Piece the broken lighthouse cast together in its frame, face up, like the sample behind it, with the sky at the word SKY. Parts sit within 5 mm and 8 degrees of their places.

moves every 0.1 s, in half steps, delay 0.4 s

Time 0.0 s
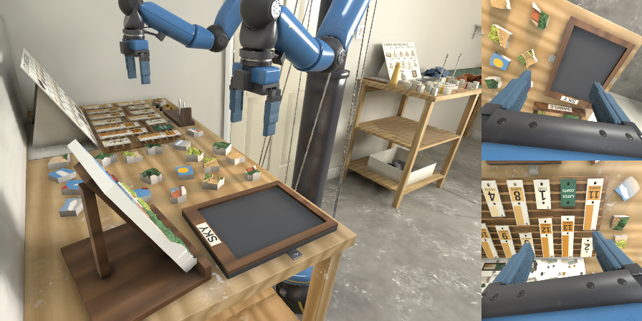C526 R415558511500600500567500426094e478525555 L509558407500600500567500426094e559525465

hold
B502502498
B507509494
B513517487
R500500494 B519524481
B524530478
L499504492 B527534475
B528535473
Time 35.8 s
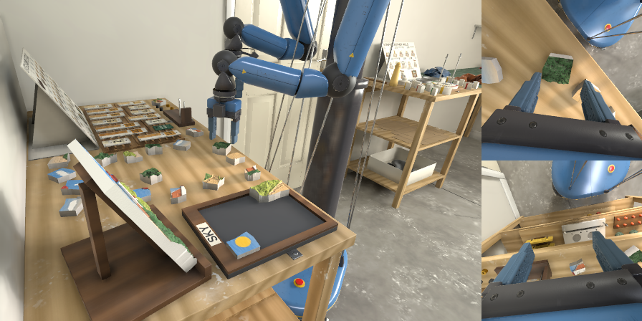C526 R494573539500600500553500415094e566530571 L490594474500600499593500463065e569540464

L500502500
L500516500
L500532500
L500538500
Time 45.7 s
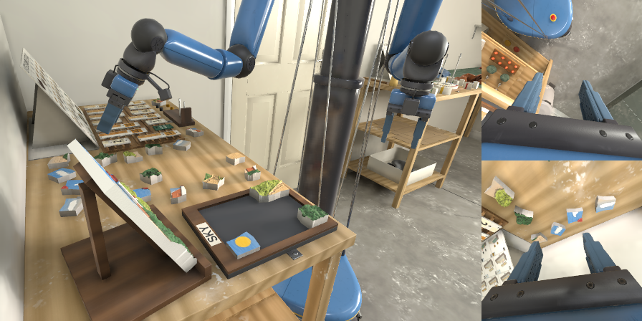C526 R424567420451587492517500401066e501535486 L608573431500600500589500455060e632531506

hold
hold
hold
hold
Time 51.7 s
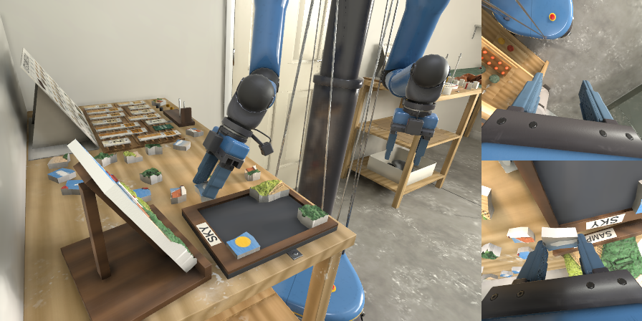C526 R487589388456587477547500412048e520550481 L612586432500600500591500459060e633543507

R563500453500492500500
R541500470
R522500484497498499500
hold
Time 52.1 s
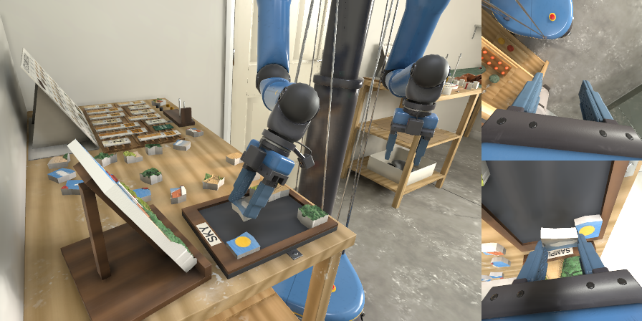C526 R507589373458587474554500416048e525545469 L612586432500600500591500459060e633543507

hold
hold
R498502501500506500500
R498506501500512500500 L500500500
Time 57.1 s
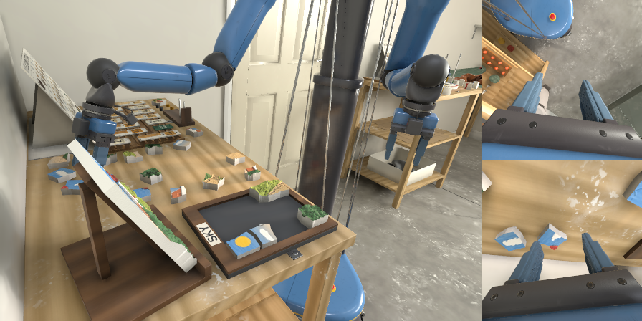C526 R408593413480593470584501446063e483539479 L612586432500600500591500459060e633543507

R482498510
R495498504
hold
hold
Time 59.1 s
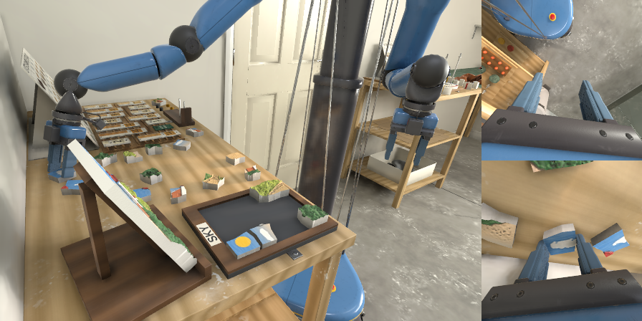C526 R386602423484594470589500454044e463523477 L612586432500600500591500459060e633543507

R526444490500504500500
R557440480502508499500
R583458471502512499500
R600484464501514497500
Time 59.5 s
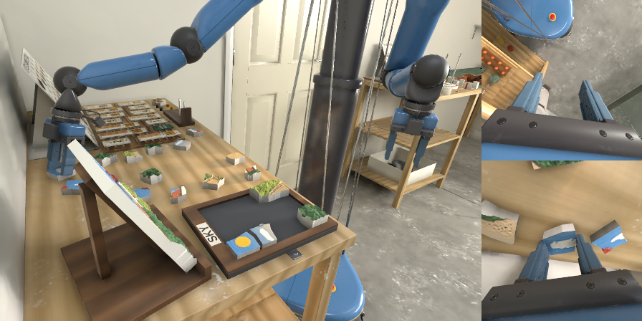C526 R386599423484594470589500454044e464524477 L612586432500600500591500459060e633543507

R609500461499516498500
R609502461500516500500
R607502461502516499500
R605502462501516497500
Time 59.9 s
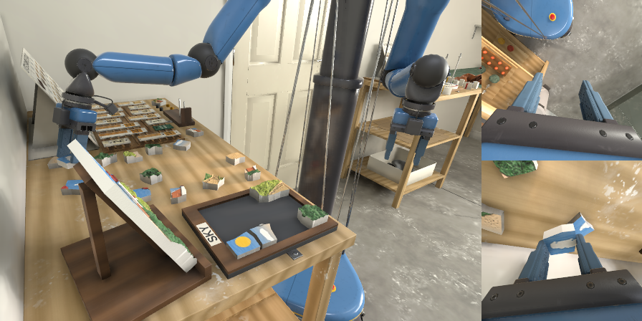C526 R400589418482594471585500447044e475534479 L612586432500600500591500459060e633543507

R607502461499514498500
R607502461500514500500
R607502461500516500500
R607502461500516500500
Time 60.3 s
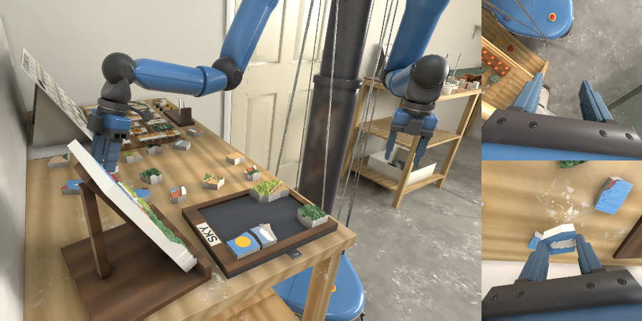C526 R424589409479594475578501437044e491543480 L612586432500600500591500459060e633543507

R605500462499514498500
R606500464499514498500
R605500462498516501500
R605502462498516501500
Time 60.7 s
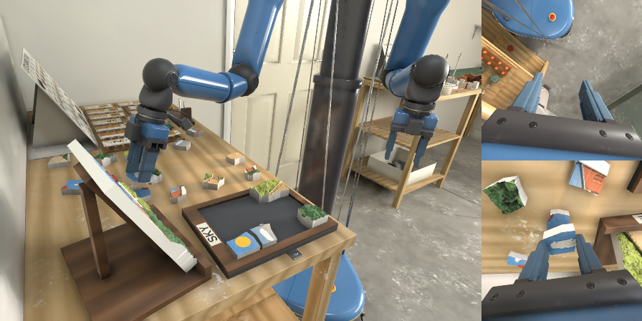C526 R448590401476594477570501428044e503547481 L612586432500600500591500459060e633543507

R598502465500514500500
R586500468500512500500
R564500477500508500500
R540500487499506498500
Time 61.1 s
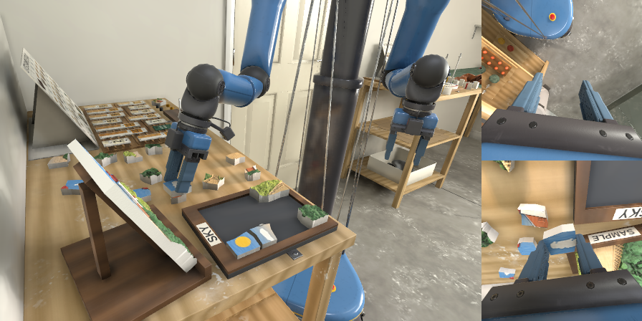C526 R471590393473594479561500421044e512548480 L612586432500600500591500459060e633543507

R519500494
hold
hold
hold
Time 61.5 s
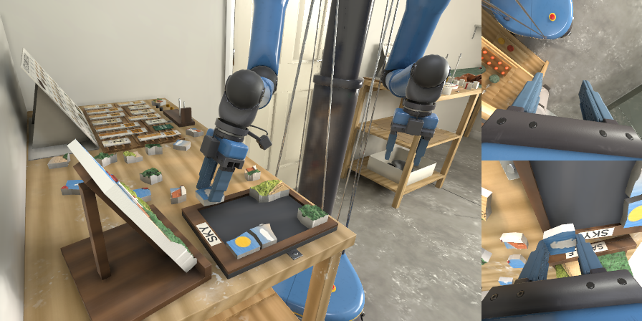C526 R488590387471594482554501416044e517547476 L612586432500600500591500459060e633543507

R500510500
R500522500
R500528500
R500530500
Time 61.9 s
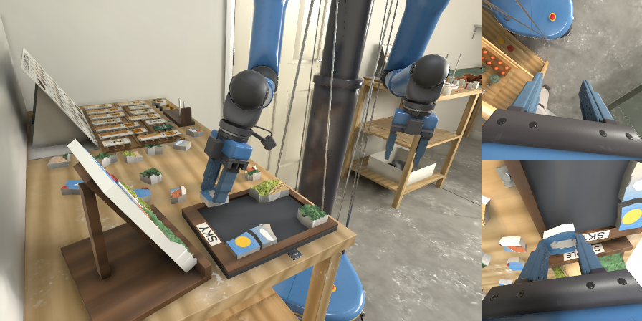C526 R489590386472594482553500415044e518547475 L612586432500600500591500459060e633543507

R500526500
R498520501
R494512502
R489506504
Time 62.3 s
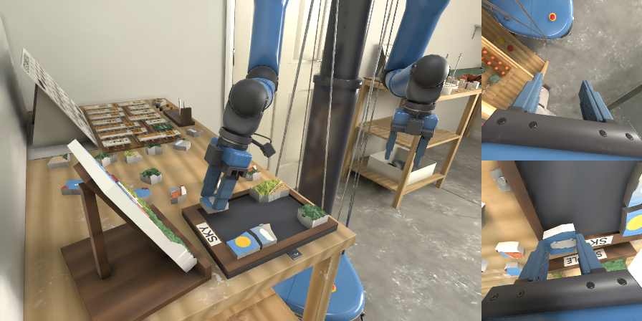C526 R489595386471594482553500415044e518547475 L612586432500600500591500459060e633543507

R490502503
hold
hold
R501500502501500502510
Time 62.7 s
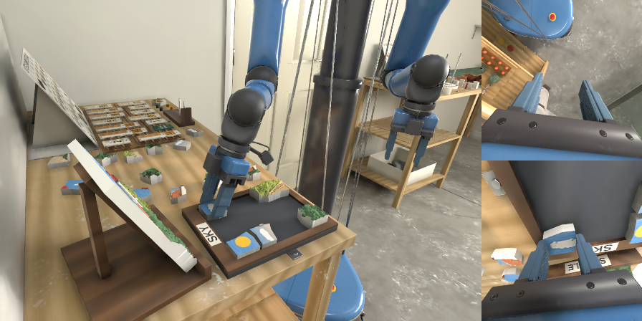C526 R488599386471594482553500415044e518547476 L612586432500600500591500459060e633543507

R501500502501500502507
hold
hold
R498494501
R500478500
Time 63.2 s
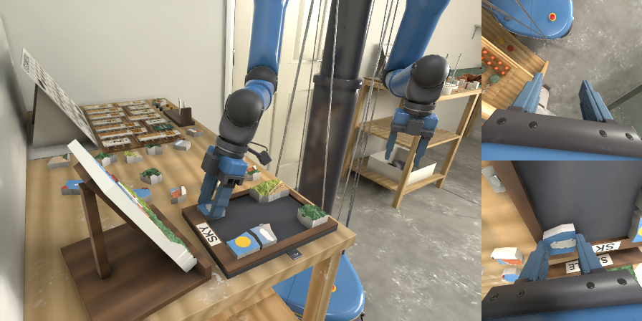C526 R488599386471594482553500415044e518548476 L612586432500600500591500459060e633543507

R495462504499500498500
R466464524498510494500
R432476549499520490510
R411488564500524487508
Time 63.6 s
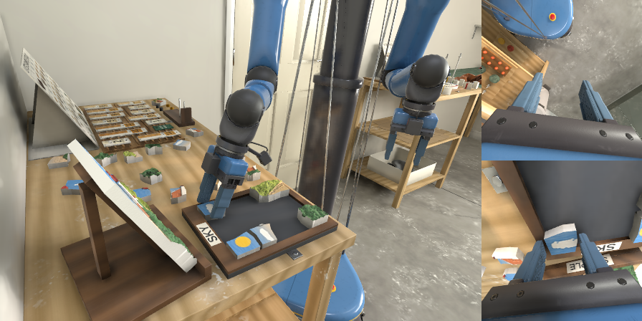C526 R487599387471594482553500415054e518548476 L612586432500600500591500459060e633543507

R406498568500526485500
R406504568500528485500
R406502568500530487500
R406502568501530489500
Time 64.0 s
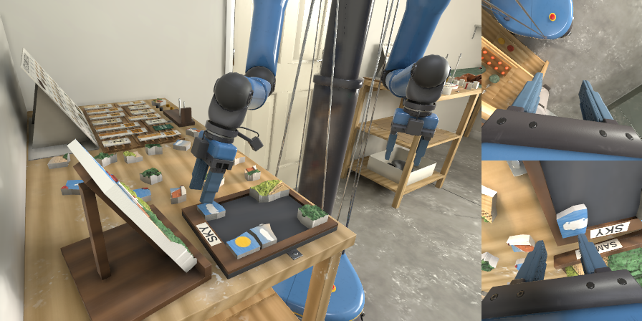C526 R480592392473595483547497412051e515548479 L612586432500600500591500459060e633543507

R406502568503528489500
R407502570503528489500
R405502570503530489500
R404502568503530489500
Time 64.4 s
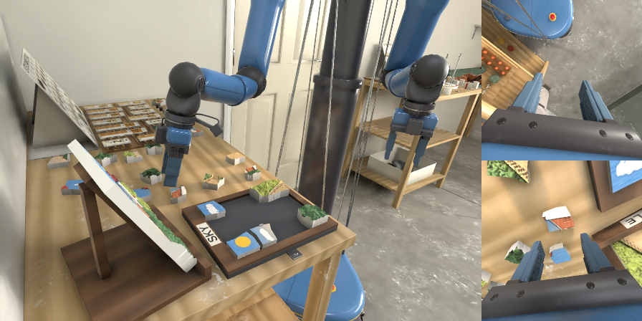C526 R459592407481597487527493404059e508549483 L612586432500600500591500459060e633543507

R406502568503528489500
R406502568505528490500
R408500567505528490500
R413500563506528492500
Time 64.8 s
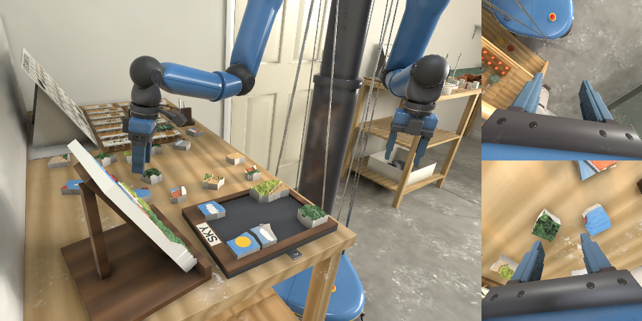C526 R438593422488599492504493400059e499547484 L612586432500600500591500459060e633543507

R424500558504524492500
R443500544503518495500
R462500527503512497500
R483498512
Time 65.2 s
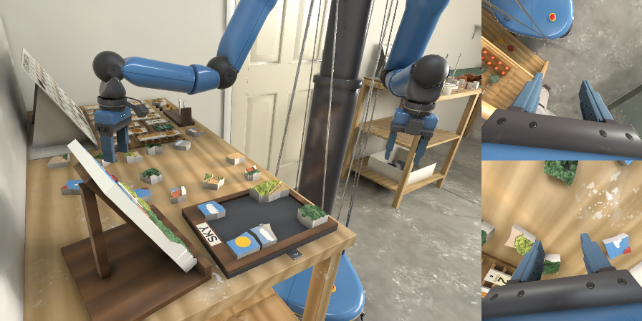C526 R417593437496600497482496402059e486542484 L612586432500600500591500459060e633543507

hold
hold
hold
R500518500
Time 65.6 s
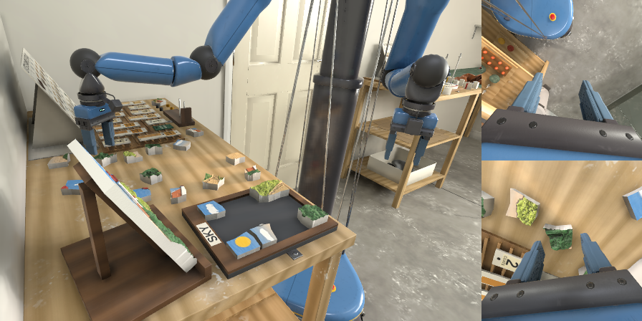C526 R404594447501600500468500405059e475536484 L612586432500600500591500459060e633543507

R500534500500502500500
R502538499
R500534500
R500524500
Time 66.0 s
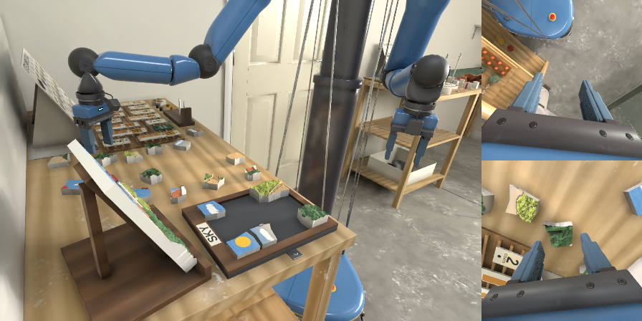C526 R404594447500600500467500405059e474536484 L612586432500600500591500459060e633543507

R500514500501500502460
R502506499500500500460
R502502499498500501460
hold
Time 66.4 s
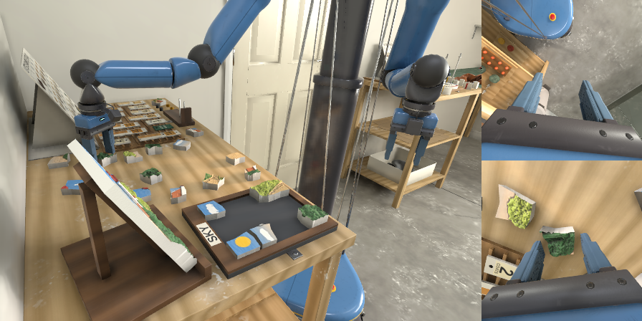C526 R404601447501600500467500406059e474535484 L612586432500600500591500459060e633543507

R501500502500500500460
R500498500500500500490
R500496500500500500490
R500476500500500500490
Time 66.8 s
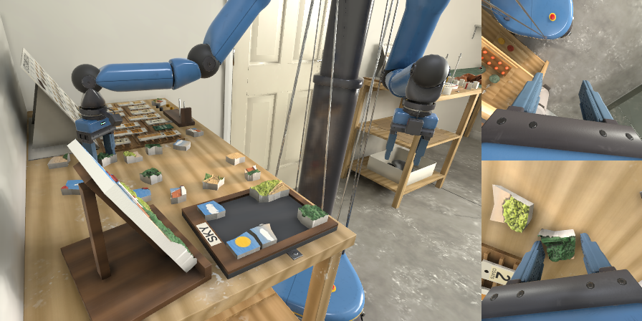C526 R404603447500600500467500406052e474535484 L612586432500600500591500459060e633543507

R506454498500498500500
R532442483500492500500
R565442467502486499500
R590462452502480499500
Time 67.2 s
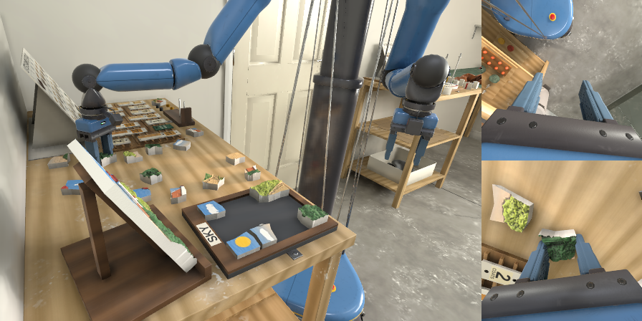C526 R404603447500600500467500406042e474536484 L612586432500600500591500459060e633543507

R604488444499476498500
R609500440499476498500
R609502440501476497500
R609502440499474498500
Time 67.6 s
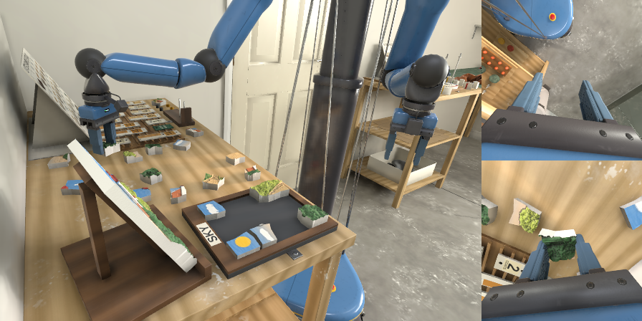C526 R411592444499600500472500404042e480539484 L612586432500600500591500459060e633543507

R609502442500474500500
R609502442500474500500
R609502442499476498500
R609500440499476498500
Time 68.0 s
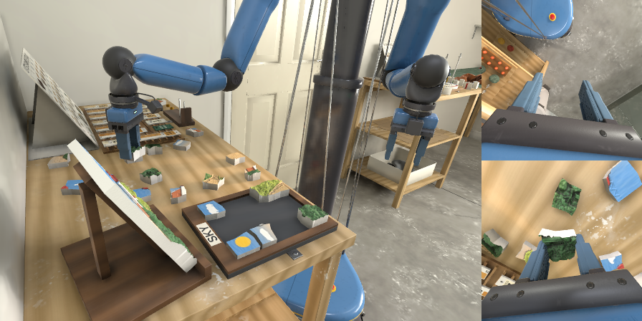C526 R434590431500600500490500401042e493545483 L612586432500600500591500459060e633543507

R609500440499474498500
R608500442499474498500
R608502442500476500500
R607502441500476500500
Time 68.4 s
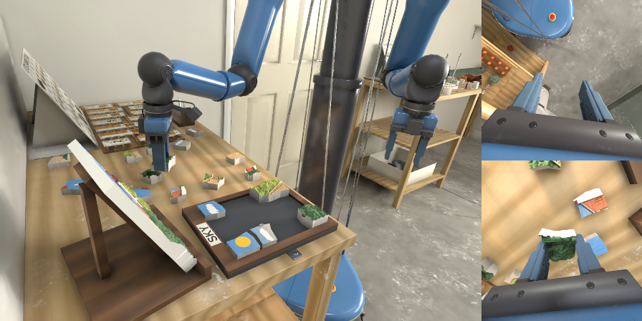C526 R458591418499600500509500400042e503548482 L612586432500600500591500459060e633543507

R609500440499476498500
R607500441499474498500
R607500441499474498500
R608500442499476498500
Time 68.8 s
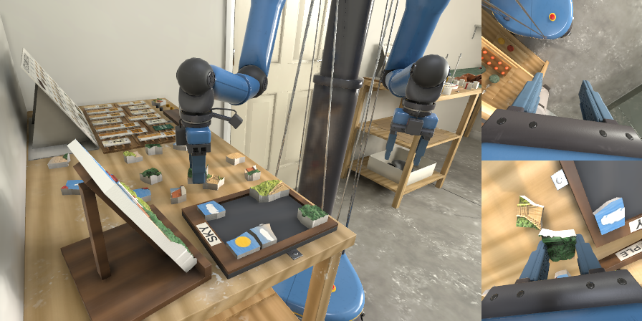C526 R481591406499600500528501404042e511548478 L612586432500600500591500459060e633543507

R608500442497476499500
R602498444498476501500
R593498449500478500500
R569498461499484498500
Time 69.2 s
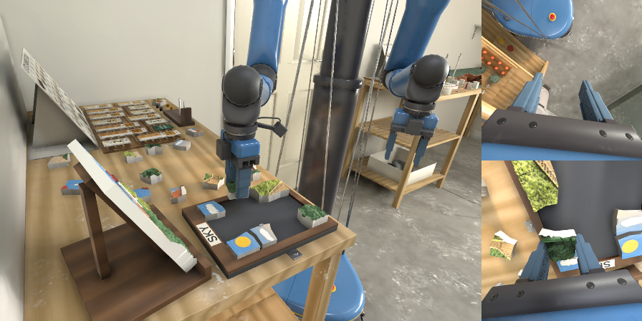C526 R505591393500600501546501411042e517545470 L612586432500600500591500459060e633543507

R543500476499490498500
R519500488
hold
hold
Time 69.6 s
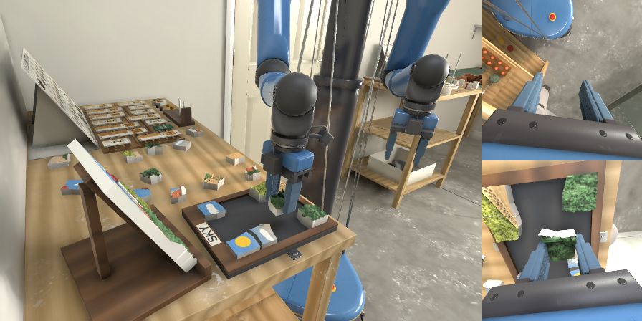C526 R528591381499600500561501421042e525539460 L612586432500600500591500459060e633543507

hold
R501510502500498500500
R501520502
R501528502
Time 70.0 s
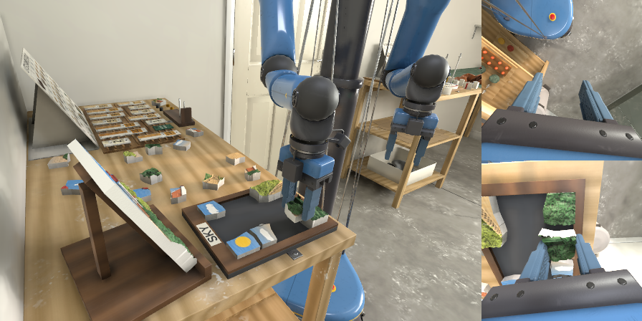C526 R534591377500600500564500423042e527537457 L612586432500600500591500459060e633543507

R500530500
R500526500
R502518499
R508512499
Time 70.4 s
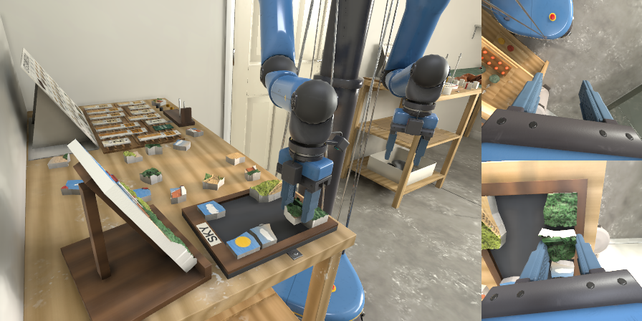C526 R534594378500600500565500424042e527537457 L612586432500600500591500459060e633543507

R512506498
R508502498
R504500499
hold
